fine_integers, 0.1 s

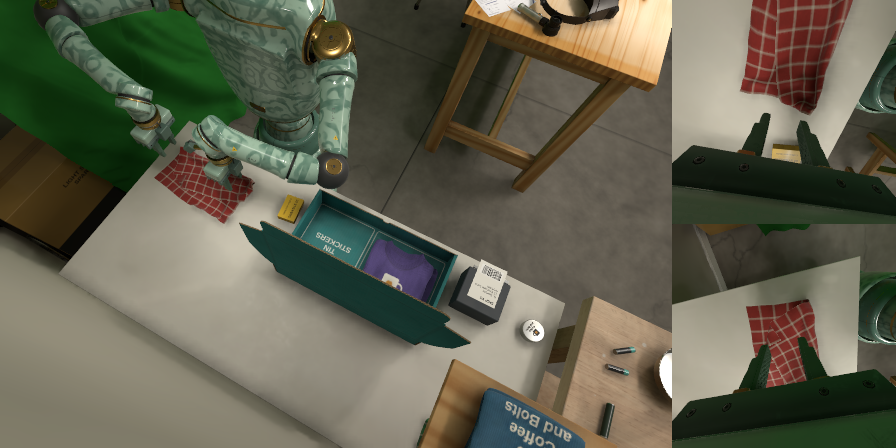R 436 -129 904, -1 -1 -100, -100 1 1, 38. L 439 106 906, 0 0 -100, -100 0 0, 38. Base. Camera 792 599 1864, -36 -17 -92, -46 89 2
43625,-12898,90398,22057,-22186,-7,3837,43931,10591,90625,-22156,22200,16,3817,0,0,0

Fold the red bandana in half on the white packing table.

43626,-12896,90351,22080,-22200,16,3837,43889,10598,90608,-22158,22186,1,4117,1,2,0
